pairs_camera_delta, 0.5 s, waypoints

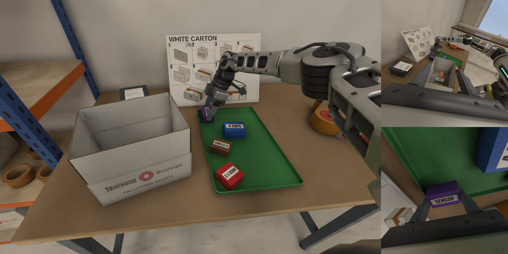R 71 -62 664, -31 73 61, 7 66 -75, 69. L -336 -125 194, 85 -5 53, 45 59 -67, 63. Base. Head -20 41. Camera 427, 0 -75 -66

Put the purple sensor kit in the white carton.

R: position x=+0 y=-54 z=-48 rotation rx=+0.1 ry=+0.0 rz=+0.0 grip=-8 | L: position x=+0 y=+0 z=+0 | base forward=+1 left=+0 turn_left=+0.0 | head pan=+0.1 tilt=+0.0
